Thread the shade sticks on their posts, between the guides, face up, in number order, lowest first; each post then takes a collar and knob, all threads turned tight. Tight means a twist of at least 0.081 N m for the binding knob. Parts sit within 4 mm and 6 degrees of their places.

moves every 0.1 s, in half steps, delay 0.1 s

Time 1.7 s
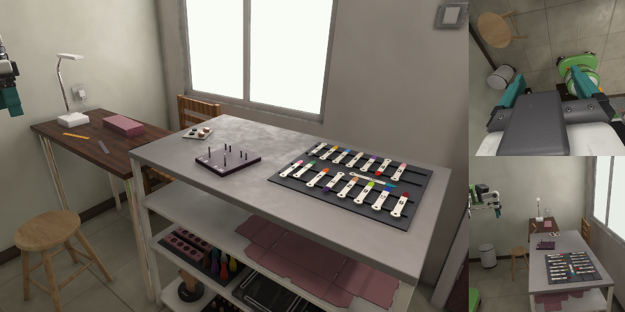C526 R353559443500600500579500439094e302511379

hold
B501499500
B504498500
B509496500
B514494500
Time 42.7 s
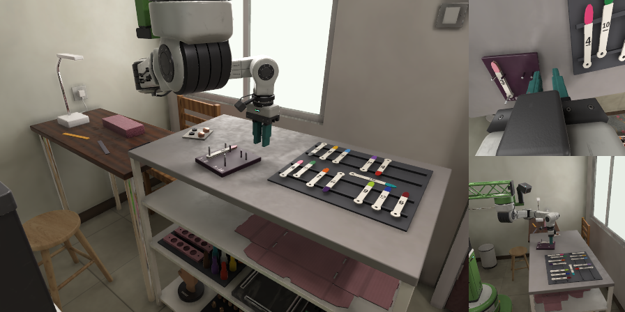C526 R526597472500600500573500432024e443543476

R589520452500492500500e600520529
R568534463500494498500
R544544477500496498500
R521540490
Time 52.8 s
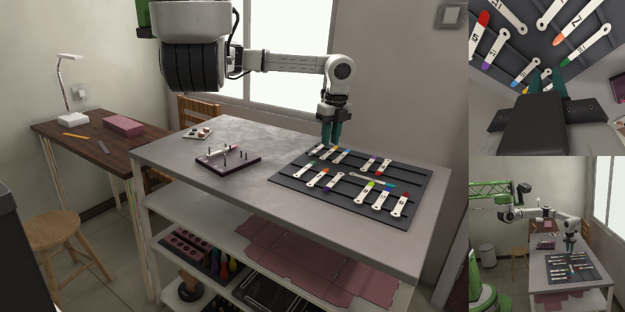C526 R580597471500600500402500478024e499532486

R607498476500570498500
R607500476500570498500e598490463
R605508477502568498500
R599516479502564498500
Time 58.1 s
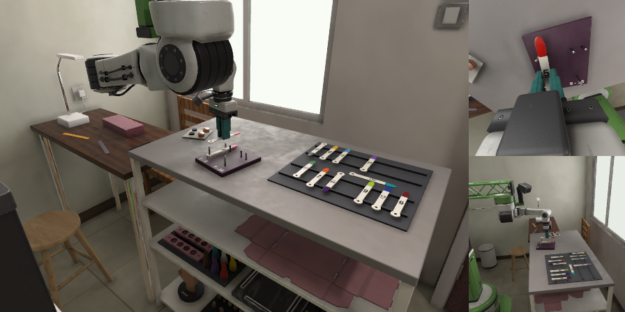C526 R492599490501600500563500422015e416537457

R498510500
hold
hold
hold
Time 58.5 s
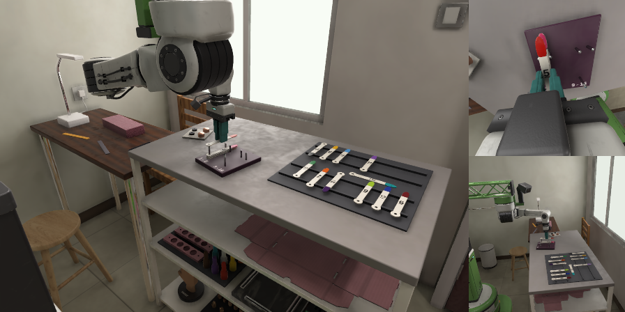C526 R490601491500600500565500424015e415539456

R500502500
R500504500
R500508500
R500510500
R500510500
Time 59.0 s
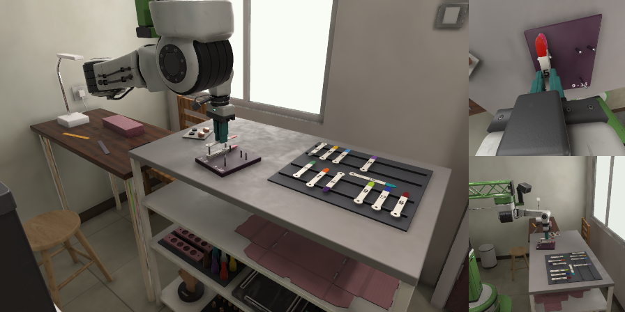C526 R490602491500600500565500424015e415539455

R500510500
R500510500
R500512500
R500512500
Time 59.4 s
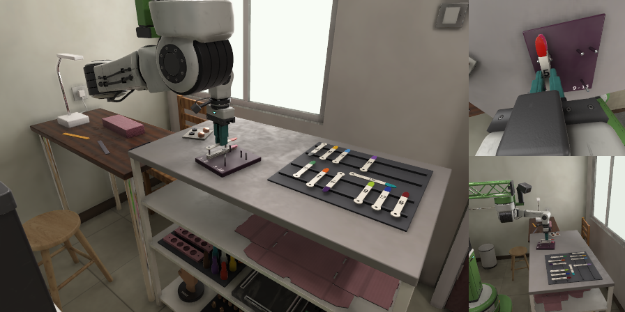C526 R490605491500600500565500424015e415541455

R500512498
R500510498
R500510500
R500510500
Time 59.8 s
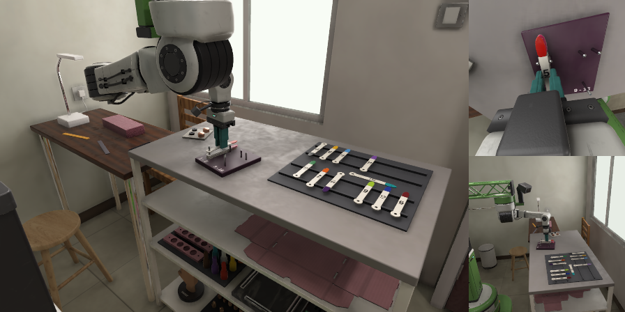C526 R490607491500600500565500424015e416542455

R500510500
R500510500
R500510500
hold
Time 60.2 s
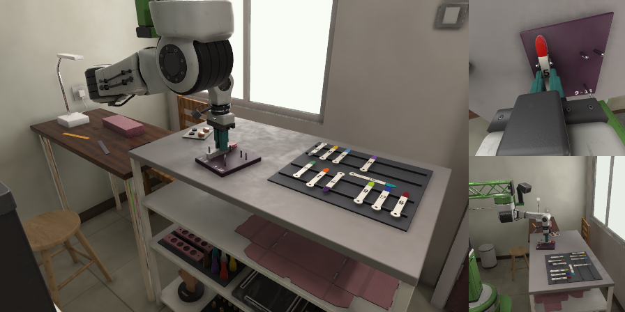C526 R490610491500600500565500424015e416543455

hold
hold
R500500500500500500510
R500500500500500500509
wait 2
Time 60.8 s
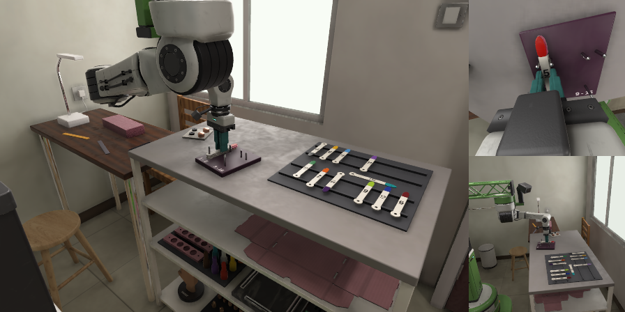C526 R490610491500600500565500424017e416544455

hold
hold
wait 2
R500484500
R504466498
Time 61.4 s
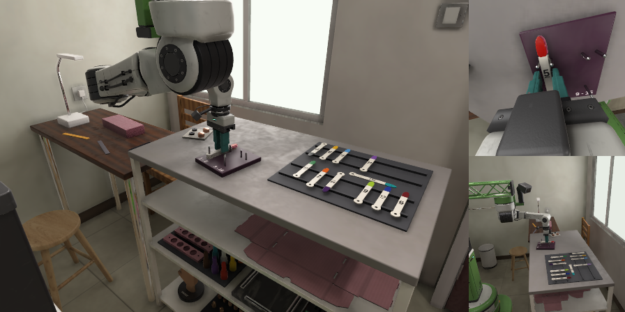C526 R490610491500600500565500424024e416544455

R513450491
R529442480500498500500e512466523
R557454462
R580472446500496500500
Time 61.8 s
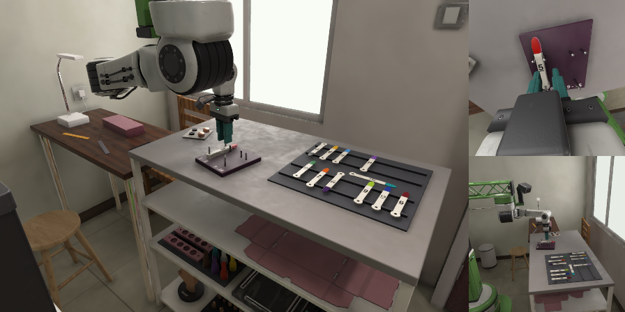C526 R494600488500600500566500425024e417539457

R594490437500496500500
R596496435500496500500
R596500435498496500500e584514558
R596500435498496500500
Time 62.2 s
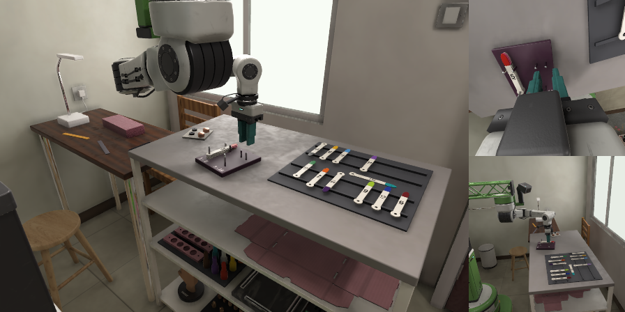C526 R514597475500600501568500426024e429541468

R596500435500496500500
R596500435500496500500
R596500437500496500500e617514542
R596500437500496498500
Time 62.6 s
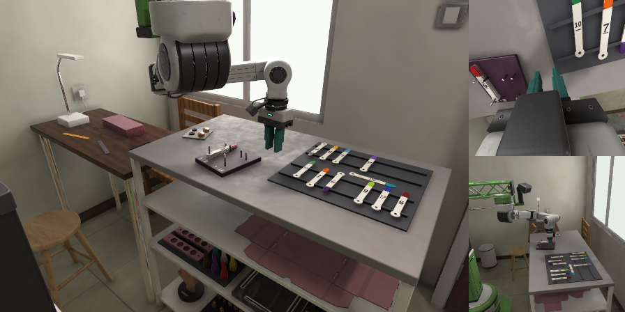C526 R534597461499600500570500428024e451545479

R596498437500496498500
R596498435500496498500
R596500435500496500500e629508505
R596500435500496500500e628504497
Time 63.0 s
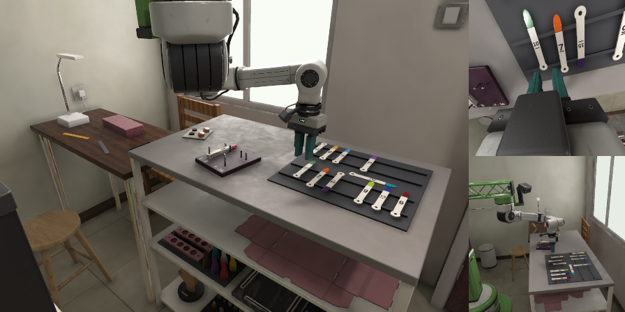C526 R554597447500600500572500431024e478548484

R596500435500496498500e623504487
R596500435500496498500e619502480
R596498437500496500500
R596498437500496500500
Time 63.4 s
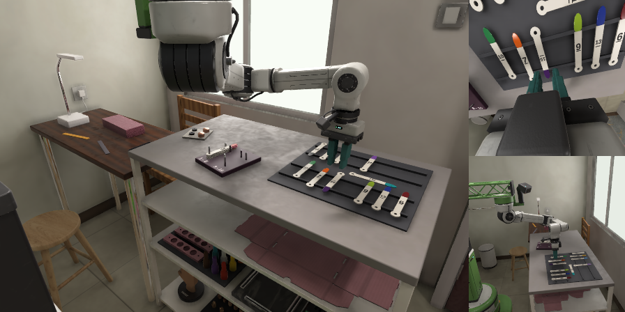C526 R575597433500600500574500433024e505548481

R596500435500496498500
R594502435500496498500e601494453
R594506437500496498500e595494447
R590516441500496498500e586500442
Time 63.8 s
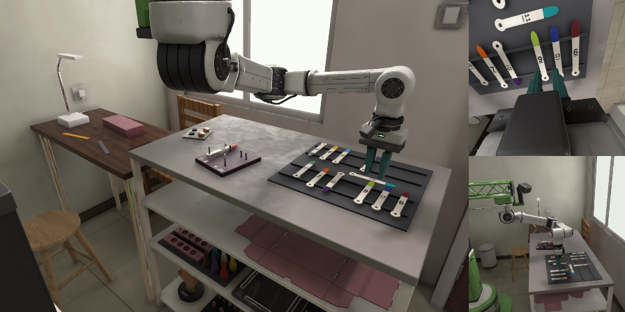C526 R595598419499600500576501435024e528548472

R569532453e561508452
R544544471500498498500e534516466
R521542488e513518481
R510532495
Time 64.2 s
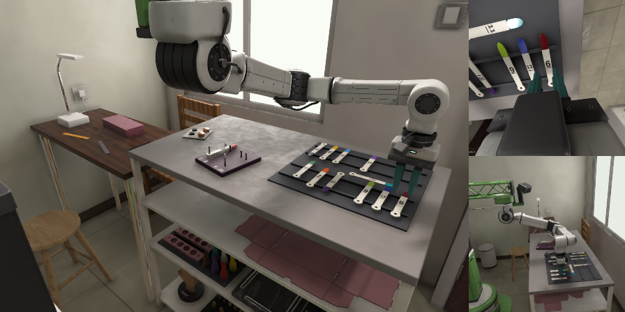C526 R607605411499600500578501437024e542549462

R502520500
R500512500
hold
R500502500
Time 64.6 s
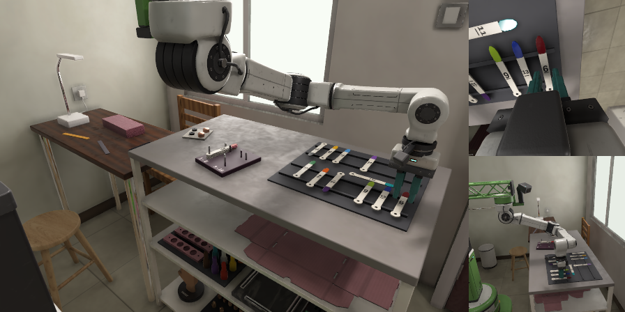C526 R608609410500600500577500437024e542552460

hold
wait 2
R498512500
R496522500
R496524500
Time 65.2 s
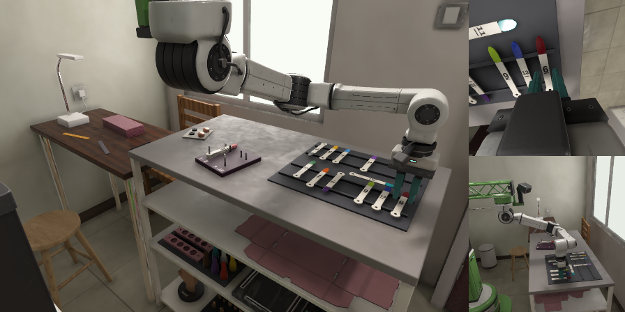C526 R608610410500600500577500437024e542552460

R498516500
R500508500
hold
hold
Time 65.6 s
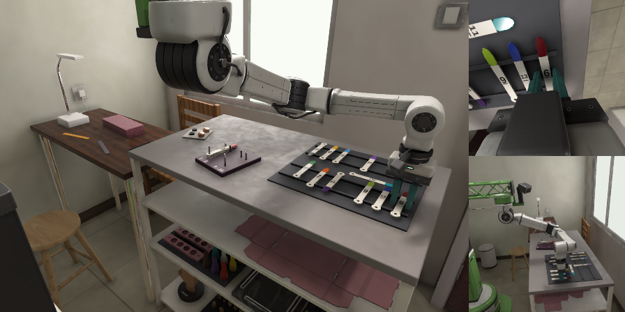C526 R608614411500600500578500437024e541555460

R500498498500500500487
hold
hold
R500500500
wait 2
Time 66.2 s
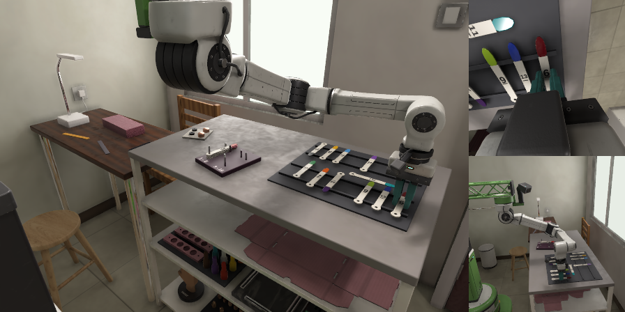C526 R608614410500600500578500437015e541554460

R500498500500500500495
R500484500500500500504
R498468500
R488448507e497472516
R475436516e486468527
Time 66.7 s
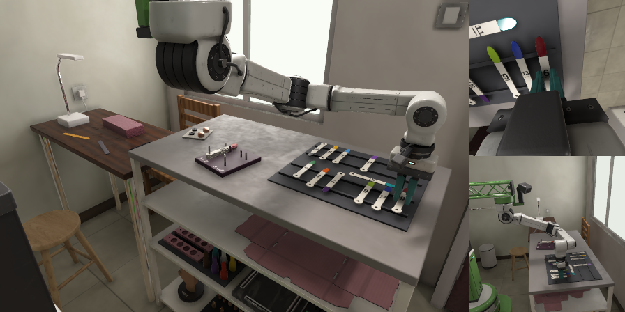C526 R607609410500600500578500437015e541553460

R450438534500502500500e461472543
R427452549500504502500e438484553
R414472558500504502500e416498556
R408490561500504502500e405504553
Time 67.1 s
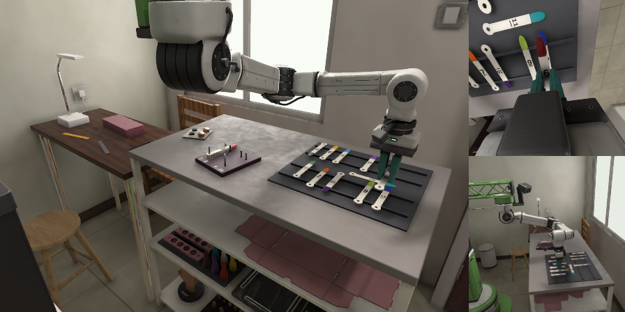C526 R596598419500600500576500435015e534548469

R406500563500504502500e399504547
R406500563500504502500e391504544
R406500563500504500500e386502536
R406500563500504500500e384500528
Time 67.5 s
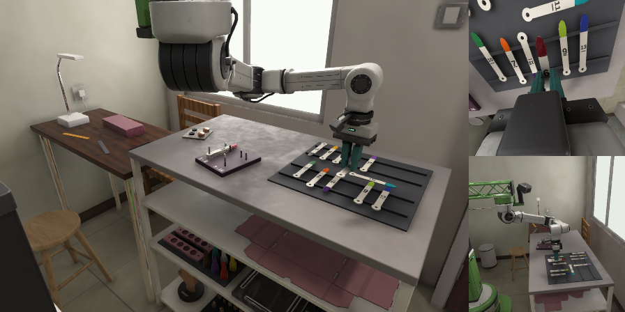C526 R576597432500600500574500433015e513548479

R406500563500504502500e383498520
R406500563500504502500e381494512
R406500563500504502500e378494505
R406500563500504502500e375490497
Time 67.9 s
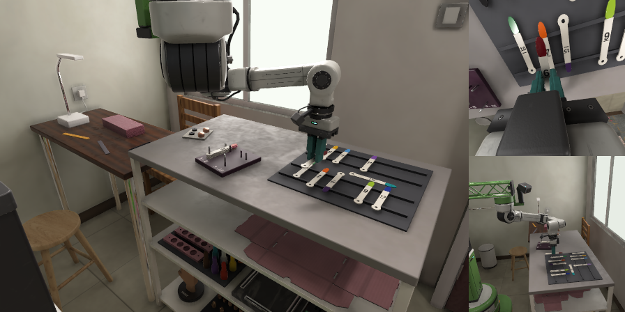C526 R556597446501600500572500431015e487548484

R406500563500504502500e377486489
R406498563500504500500e378484479
R408498561500504500500e380484470
R408500561500504500500e387482462
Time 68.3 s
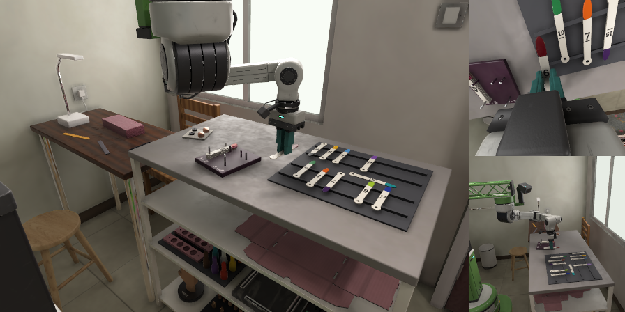C526 R537597459501600500570500429015e460546482

R406500563500504502500e393480457
R406500563500504502500e400480453
R406500563e408482448
R408498563500504500500e416482446
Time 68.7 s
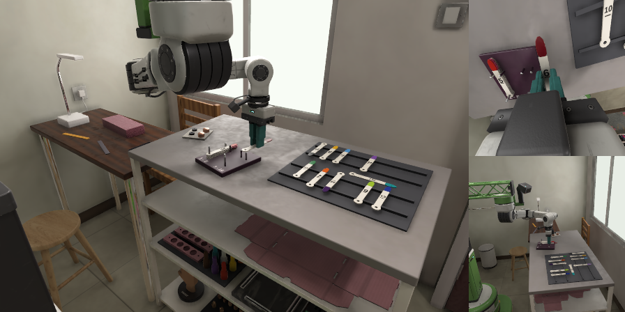C526 R517597472500600500568500427015e437542473

R408500563500504500500e424482445
R410500561500504500500
R421504552
R439506540502502502500
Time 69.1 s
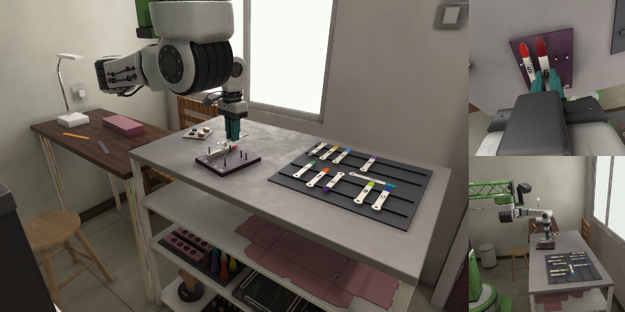C526 R498598486500600499566499425015e421538461

R460512527502502502500
R477514516
R490512507
R498508502
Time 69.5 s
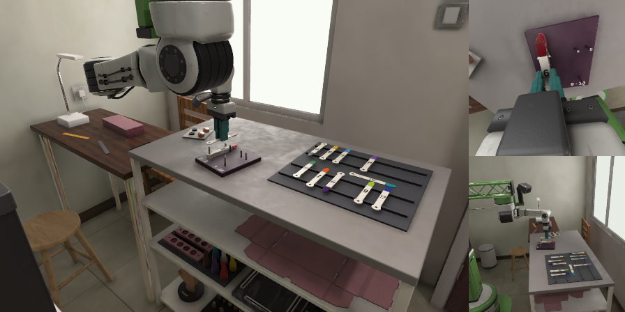C526 R490600491500600500565500424015e415539456

hold
R502502498
hold
R500500500
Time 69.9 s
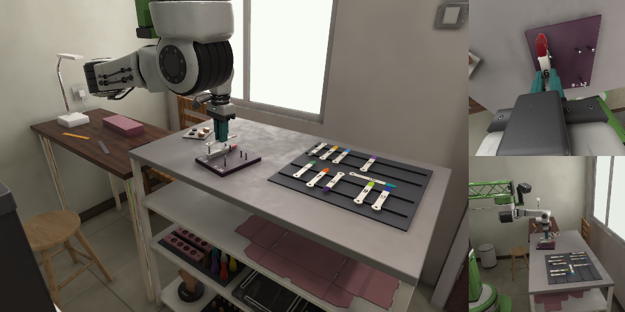C526 R490601491500600500565500424015e415539456

hold
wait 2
R500504498
R500506498
R500508500
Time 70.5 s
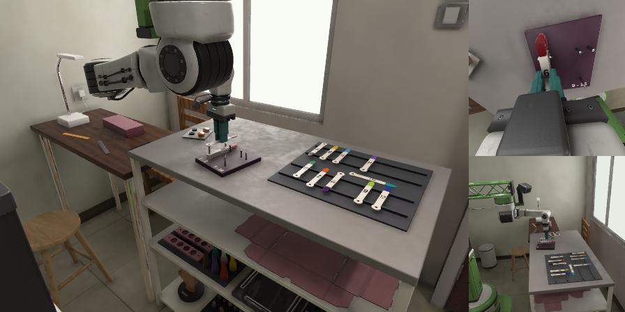C526 R490602491500600500565500424015e416539456

R500510500
R500512500
R500512500
R500510500
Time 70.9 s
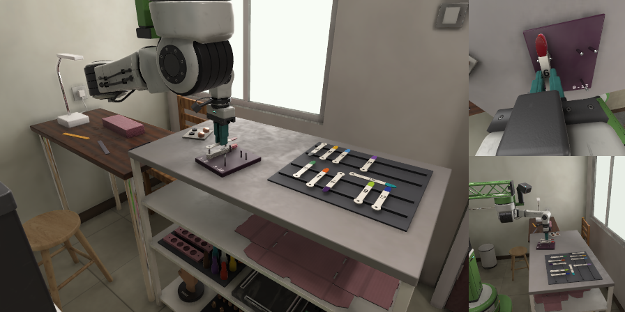C526 R490604491500600500565500424015e416541455

R500510500
R500512500
R500512500e500500500
R500510500
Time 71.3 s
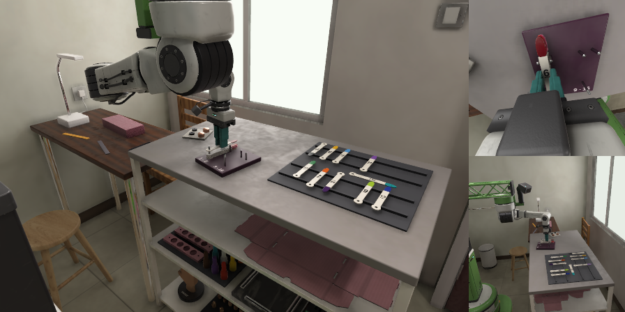C526 R490607491500600500565500424015e416542455

R500510498
R500512498
R500510500
R500506500
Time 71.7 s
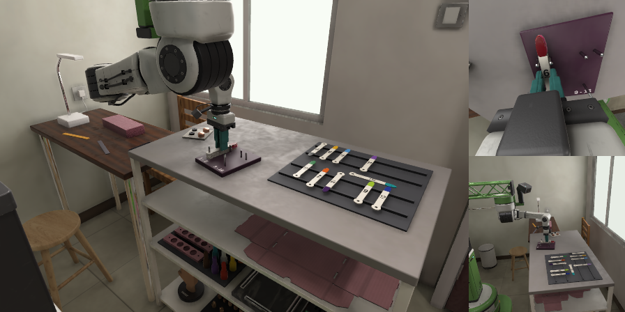C526 R490609491500600500565500424015e416543455

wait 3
R500500500500500500510
R500500500500500500509
hold
hold
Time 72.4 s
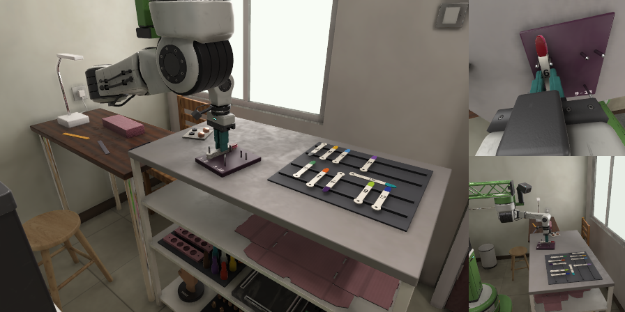C526 R490610491500600500565500424015e416543455

hold
hold
hold
hold
R500484500
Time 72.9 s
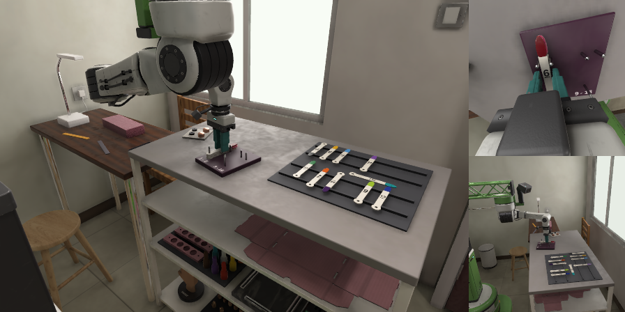C526 R490610491500600500565500424024e416543455

R502468500
R512452493
R527446484
R554456468500498500500e526482534
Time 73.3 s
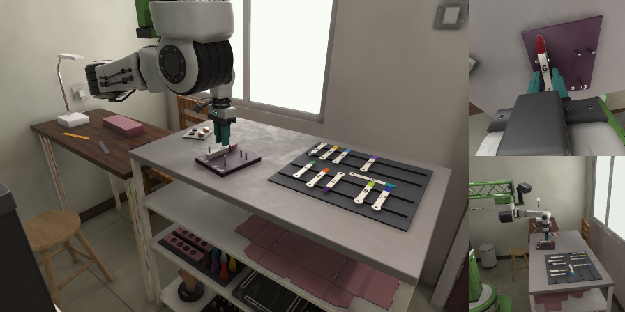C526 R492602490500600500565500424024e416541456

R577474452498494500500e543494547
R590488445500494500500
R590496445500494500500
R592500445500494500500
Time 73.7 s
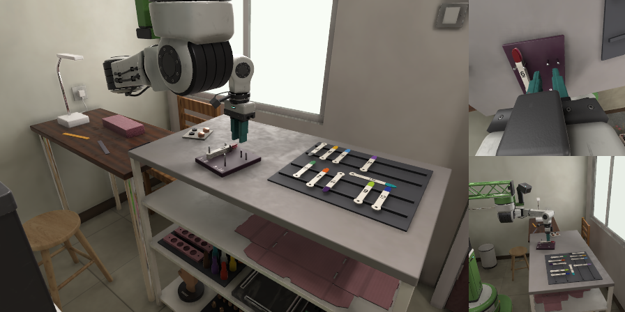C526 R508597480500600500568501427024e425539465

R592500445500494500500e584516552
R592500443500494498500e590514548
R590500445500494498500e595514543
R590500445498494500500e603518539
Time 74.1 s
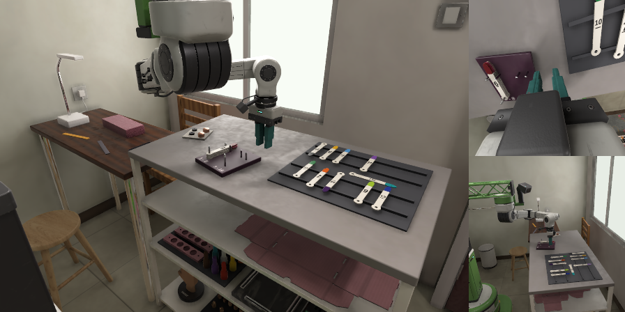C526 R527597468500600500571500430024e443543476

R592498445498494500500e611516534
R592500445500494498500e612514526
R590502445500494498500e614512518
R590508445500494500500
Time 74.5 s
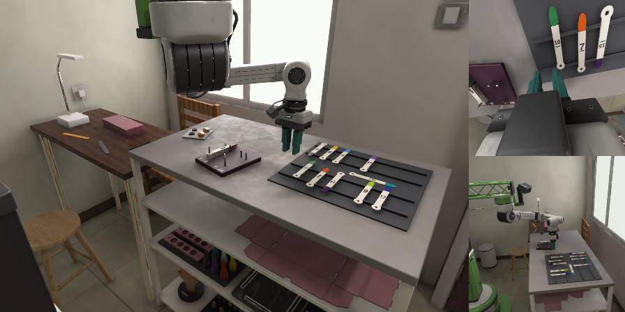C526 R546598457500600500574500433024e466546483

R585518448500494500500
R563534461
R540544477500496498500
R519542489500498498500
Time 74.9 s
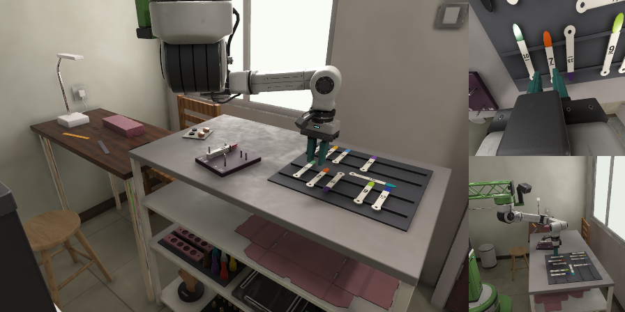C526 R562603447499600500577500436024e487550483

R508530495
R500518498
R500510500
hold
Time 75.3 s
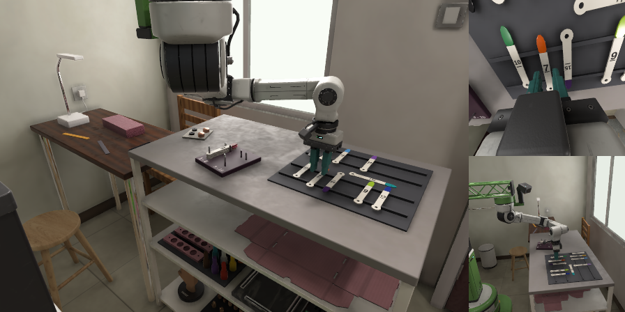C526 R564609446500600500577500437024e489554482

hold
hold
R500512500
R500524500e498508496
R500524500e498504498
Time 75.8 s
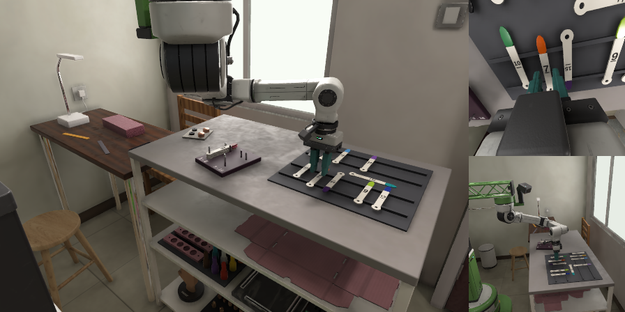C526 R564610446500600500577500437024e489555481

R498516500
R500508500
hold
hold
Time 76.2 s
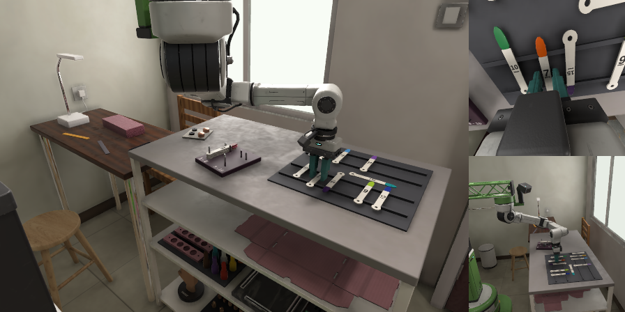C526 R564614446500600500577500437024e489556481

R498498498500500500487
hold
R500500500
hold
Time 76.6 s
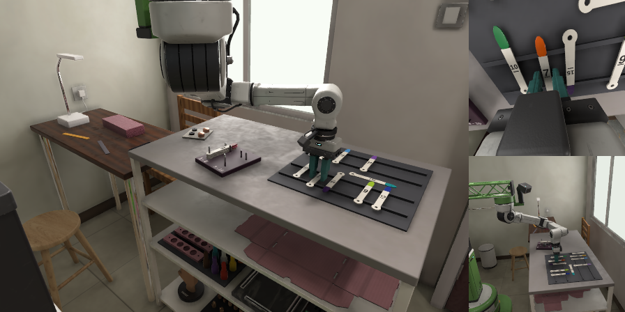C526 R564614446500600500577500437022e488556481

hold
hold
R500498500
R500486500500500500495
R498470500500500500504
